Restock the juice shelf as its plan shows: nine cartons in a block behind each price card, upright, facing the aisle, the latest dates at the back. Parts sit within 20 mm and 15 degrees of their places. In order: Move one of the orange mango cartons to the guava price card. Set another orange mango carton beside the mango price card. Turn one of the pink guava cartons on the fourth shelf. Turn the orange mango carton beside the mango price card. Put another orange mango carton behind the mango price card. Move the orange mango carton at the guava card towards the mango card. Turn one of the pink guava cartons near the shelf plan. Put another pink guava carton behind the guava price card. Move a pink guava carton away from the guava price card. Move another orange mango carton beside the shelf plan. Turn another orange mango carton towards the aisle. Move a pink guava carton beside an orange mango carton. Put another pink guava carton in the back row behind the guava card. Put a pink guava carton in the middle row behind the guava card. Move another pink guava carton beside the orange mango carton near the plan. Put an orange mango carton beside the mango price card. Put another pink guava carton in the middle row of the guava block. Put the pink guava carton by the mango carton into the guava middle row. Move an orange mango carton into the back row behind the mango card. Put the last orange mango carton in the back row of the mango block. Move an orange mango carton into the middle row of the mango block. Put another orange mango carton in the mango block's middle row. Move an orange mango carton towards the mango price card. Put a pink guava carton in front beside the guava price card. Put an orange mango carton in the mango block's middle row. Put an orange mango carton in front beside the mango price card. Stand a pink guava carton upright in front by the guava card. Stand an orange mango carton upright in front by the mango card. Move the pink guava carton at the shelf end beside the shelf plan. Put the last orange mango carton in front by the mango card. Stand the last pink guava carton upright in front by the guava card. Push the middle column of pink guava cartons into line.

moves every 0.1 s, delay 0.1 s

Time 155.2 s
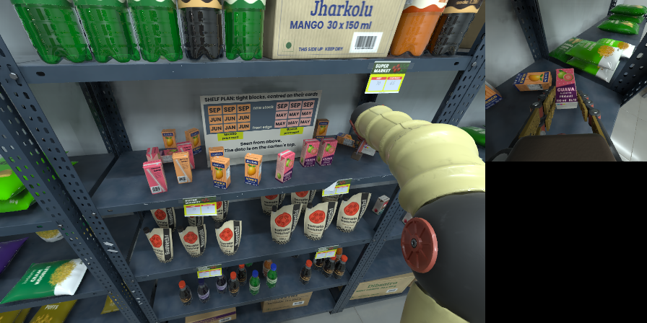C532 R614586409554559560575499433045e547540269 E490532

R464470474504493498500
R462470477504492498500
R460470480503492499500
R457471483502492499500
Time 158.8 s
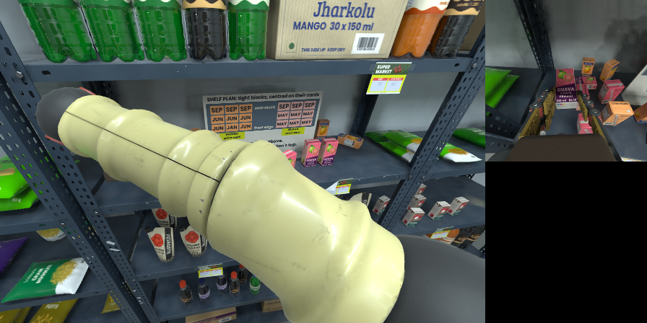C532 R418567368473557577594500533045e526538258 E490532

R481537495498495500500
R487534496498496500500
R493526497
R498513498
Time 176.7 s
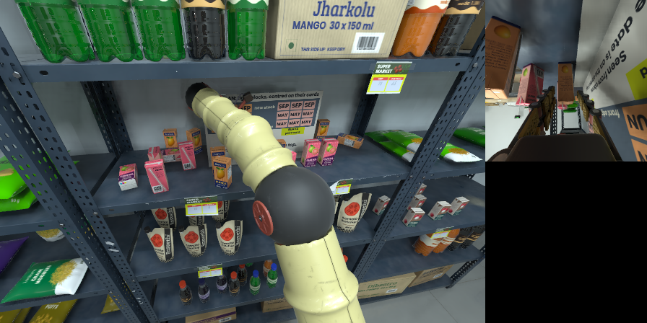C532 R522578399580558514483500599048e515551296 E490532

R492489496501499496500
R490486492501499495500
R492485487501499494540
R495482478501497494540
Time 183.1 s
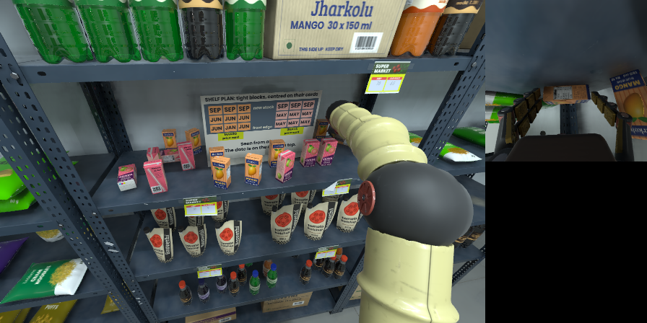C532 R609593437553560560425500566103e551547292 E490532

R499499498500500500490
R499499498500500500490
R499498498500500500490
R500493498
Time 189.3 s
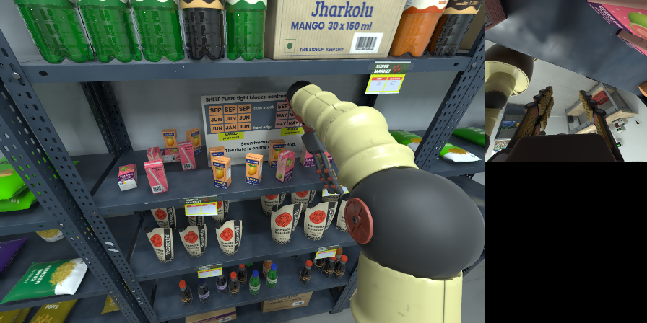C532 R568593363545583467575485565058e540542281 E490532

R463510477503517509500
R462507479503518510500
R461505481503518510500
R460503481502518510500
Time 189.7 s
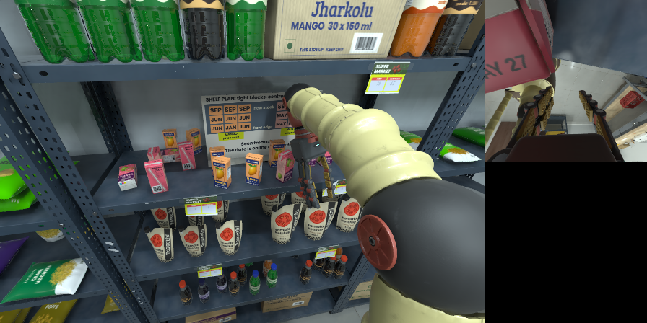C532 R552598353526590464590492543058e540540274 E490532

R459502483501517509500
R459500485499517509500
R458498487498518510500
R457497489497518510500
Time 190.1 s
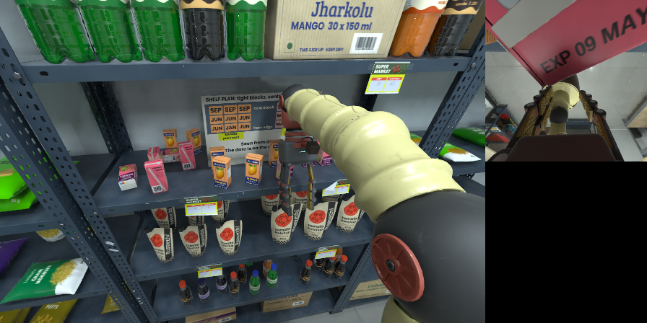C532 R534599346505592462598503519058e539539269 E490532

R457495489496518509500
R458492490495517508500
R458489492494517509500
R458487493493517509500
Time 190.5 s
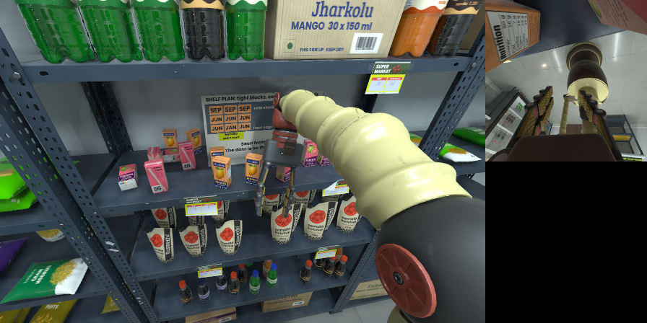C532 R515597342484590458599515493058e539538267 E490532

R460486495492517508500
R461484497491516508500
R461483500491516508500
R463482503491516507500
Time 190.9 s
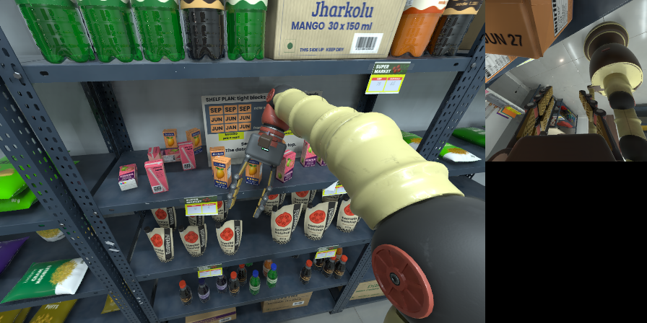C532 R496592340464582455592523467058e538538267 E490532

R464482506490516507500
R465482511490517507500
R466483515490517506500
R467483518490516506500
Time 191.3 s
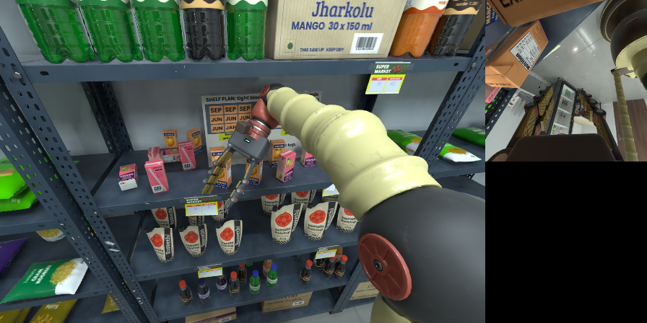C532 R480584343446572455579524444058e537539271 E490532

R468485521490516505500
R469485523489516505500
R469486525489517504500
R470488526490516503500
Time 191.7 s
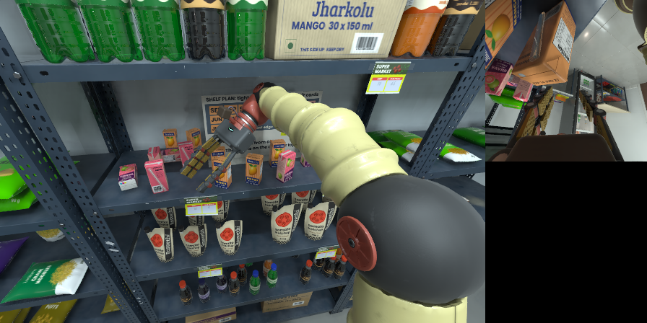C532 R465578352432561459562518424058e535540277 E490532

R472489525491515503500
R477492521492513503500
R483494515494510502500
R492496508
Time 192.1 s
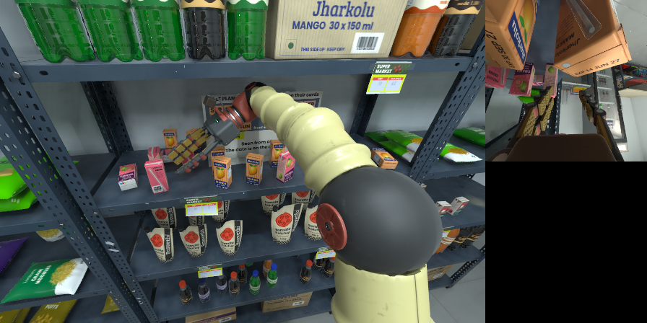C532 R453574362423554466545507411058e532543283 E490532

hold
R502498500500501501500
hold
hold
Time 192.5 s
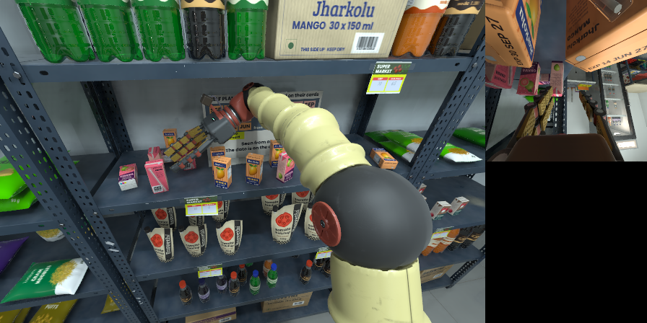C532 R451573364421552468540506409058e532543284 E490532

hold
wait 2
R503498499
hold
hold
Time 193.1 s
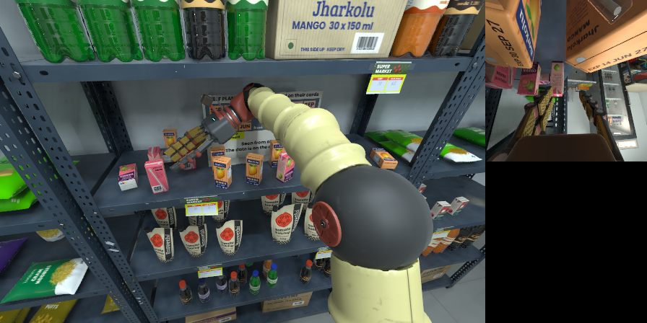C532 R451573364421552468540506409058e532543284 E490532

R502499499
hold
hold
R497499503499501499500
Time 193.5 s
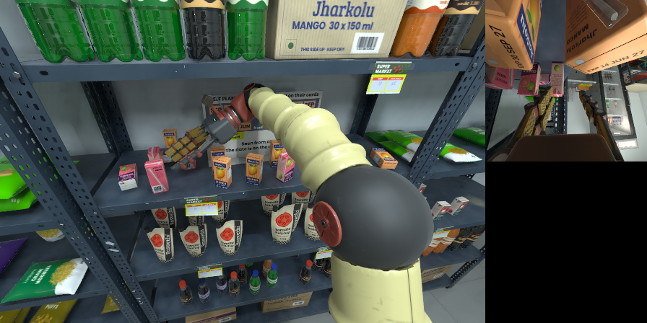C532 R451574364421552468540506409058e532543284 E490532

R491500509497502498500
R487501510497503498500
R487500507497502499500
R487501500499501498500
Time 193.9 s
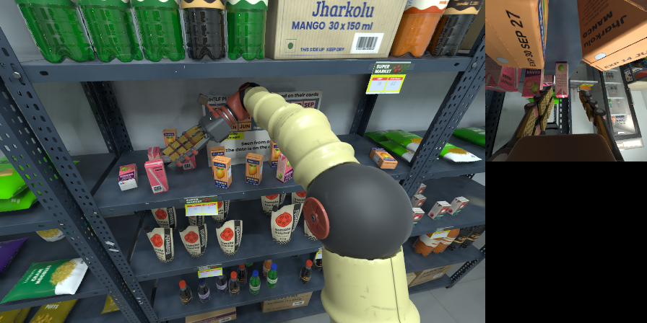C532 R447574368421553469538502407058e530544288 E490532

R487505495501501497500
R489507493502501497500
R492506495502500497500
R496502498501500498500
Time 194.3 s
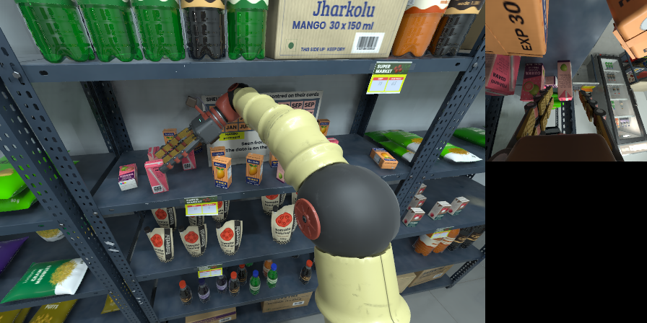C532 R441577367423556470537500407058e528545288 E490532

R499500499
hold
R502498498500500500460
R502498498500500500460
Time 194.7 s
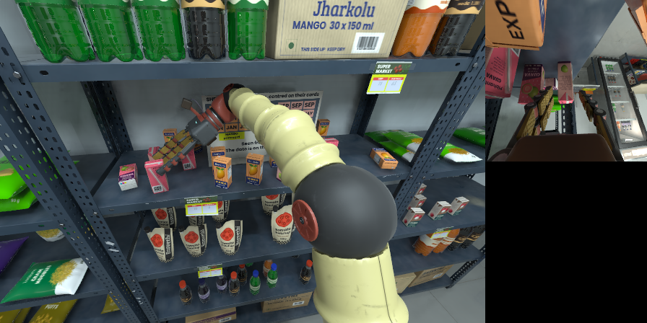C532 R440578367424558470537500407058e527545288 E490532

R502498499500500500460
hold
R501498499500500500460
R501498499500500500460
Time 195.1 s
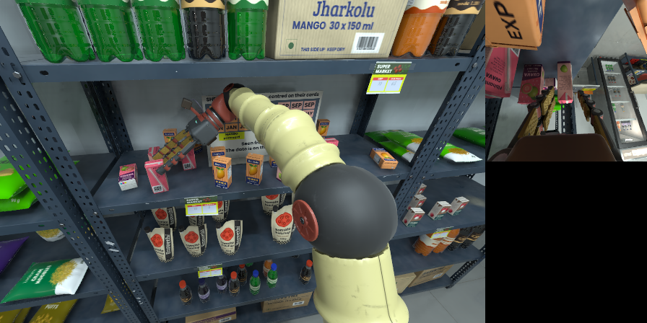C532 R440578367424558470537500407047e527545288 E490532

R501498499500500500461
hold
hold
hold
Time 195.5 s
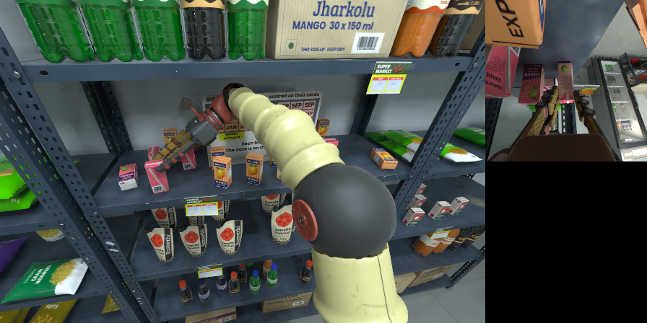C532 R440578367424558470537500407033e527545288 E490532

hold
R502493498500500503500
R503486497499500505500
R507484494499499506500
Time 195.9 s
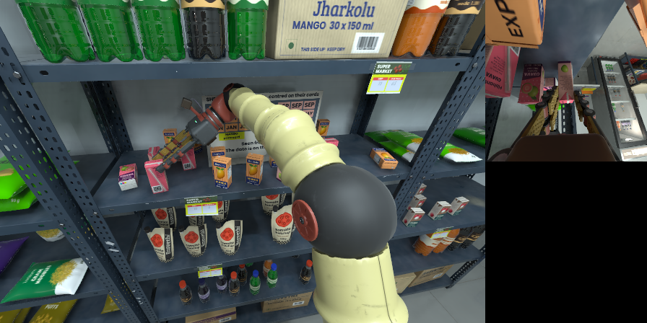C532 R440577367424557470537500407032e527545288 E490532

R511487490500497505500
R509492491500497503500
hold
R501498499
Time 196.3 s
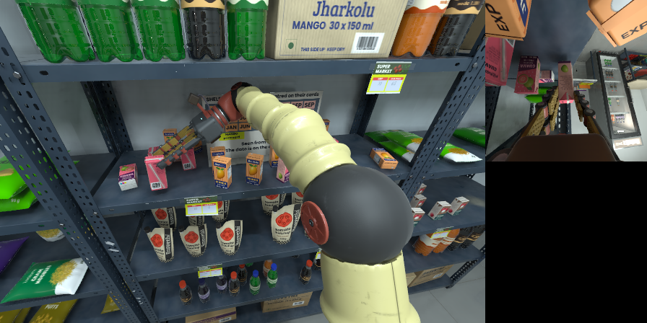C532 R443573364421552467539502408032e529544286 E490532

hold
hold
hold
hold
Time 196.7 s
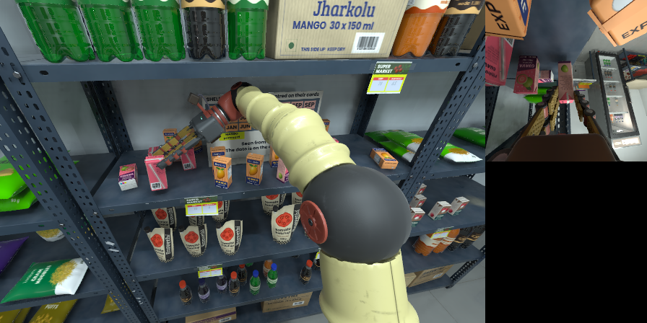C532 R443573364421552467540501408032e529544286 E490532

R512498489502496501500
R523499477504491501500
R534499467506488501500
R539501462507485500500
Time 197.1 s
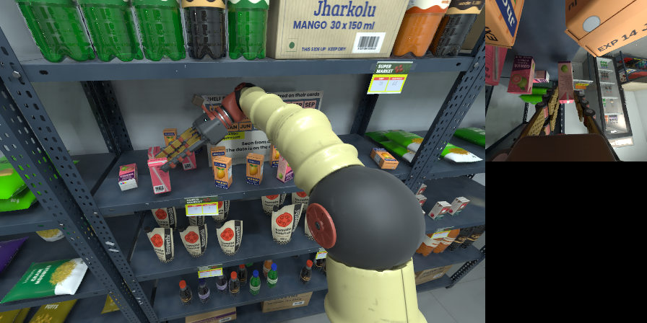C532 R447573359423552463545505411032e531543283 E490532

R542504463508483499500
R542509467509483498500
R540515474510483497500
R539519480511483495500
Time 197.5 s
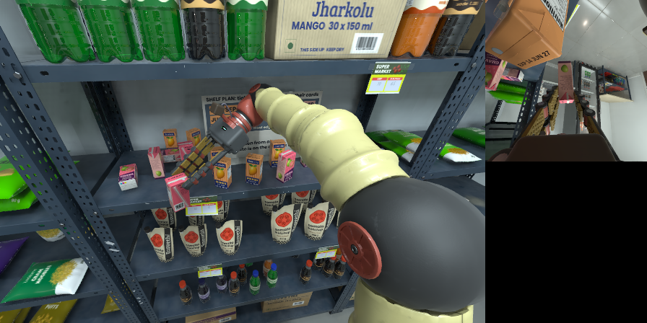C532 R464576344432557454564515424032e535540274 E490532

R538521486511484494500
R537523491511484494500
R537523494511484494500
R537522495511484493500
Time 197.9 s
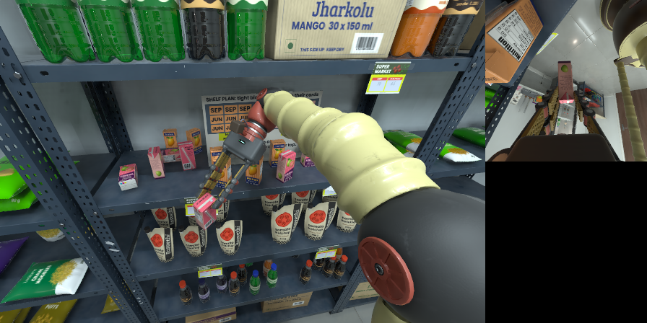C532 R480585338448570450581521445032e537539269 E490532

R537520497510484493500
R538518498509483493500
R539517500508483493500
R539514502508483492500
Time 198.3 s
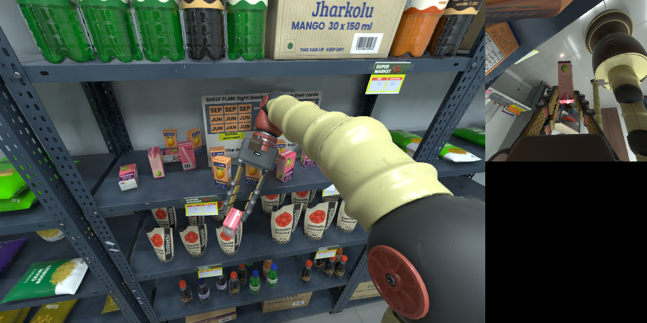C532 R495595337467581451593519469032e538539267 E490532

R540511503507482492500
R540508503506482492500
R540506504505482492500
R540503505504482492500
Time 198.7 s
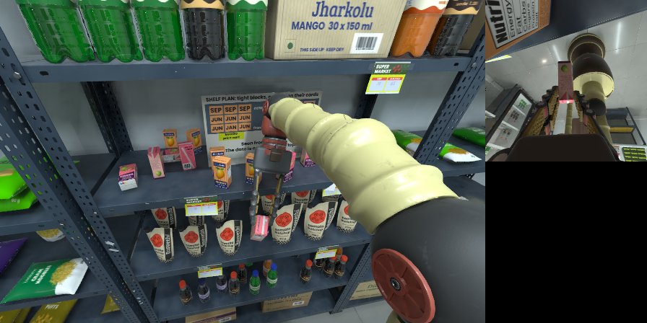C532 R512601338488588454599511495032e538539266 E490532

R541501505502482491500
R541499506502482491500
R540496508501482491500
R540493508500482491500
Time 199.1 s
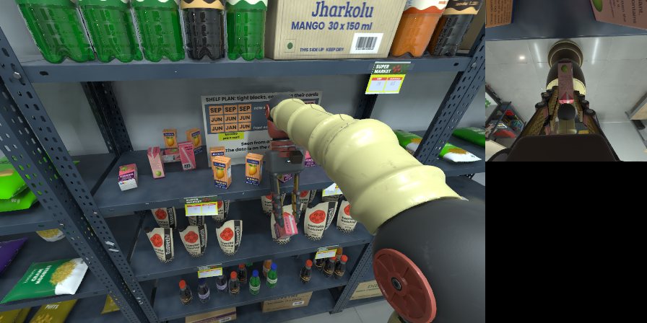C532 R529603340511590457598499522032e538539266 E490532

R540490509499482491500
R539488509498482491500
R538485510497482490500
R538483511496483490500
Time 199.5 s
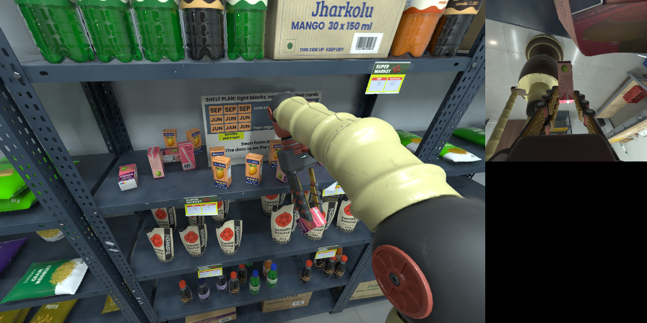C532 R546599344532586461588488547032e538539267 E490532

R537481512495483490500
R536479512495483490500
R534475513494484490500
R533473514493484490500
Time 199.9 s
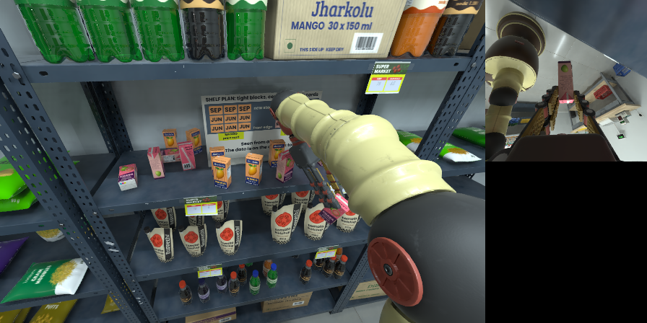C532 R561592349553578466571481568032e538539268 E490532

R533473517492484490500
R532473520491485490500
R531474525491485490500
R530477530491484491500
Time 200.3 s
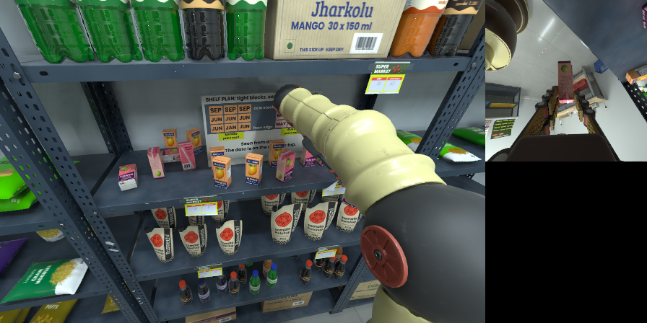C532 R575581357570566471551483584032e538539272 E490532

R529481537492483492500
R528486543493483493500
R527491546493484495500
R525495545494485497500
